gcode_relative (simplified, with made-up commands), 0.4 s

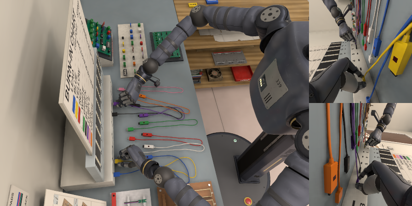R 644 -146 42, 85 15 -51, -10 99 14, 2, tips 15 36 125, 16 61 127, 7 45 63, -10 43 56, -22 42 51. L 622 124 42, 83 2 -56, -11 99 -12, 5, tips 13 -30 126, 16 -55 126, 7 -45 63, -10 -43 57, -22 -42 52. Base. Camera 513 449 992, -3 -53 -85, -100 2 2

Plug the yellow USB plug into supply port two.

T1 G91 G1 X0.0 Y0.0 Z0.0 A0.0 B0.0 C0.0 S0.0
T2 G91 G1 X0.0 Y0.0 Z0.0 A0.0 B0.0 C0.0 S0.0
T2 M100 (thumb) 0.1 -5.4 -3.2
T2 M100 (index) 1.2 5.7 -2.8
T2 M100 (middle) 0.0 0.0 -1.1
